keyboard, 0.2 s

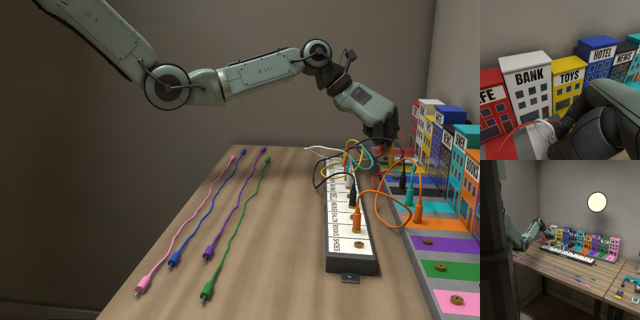R 346 255 1044, 40 85 35, 57 6 -82, 0, tips 19 44 149, 22 68 151, 8 54 76, -13 51 68. Base. Camera 330, 0 28 96, 100 1 0

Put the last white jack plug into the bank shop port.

> d3 f4 w3
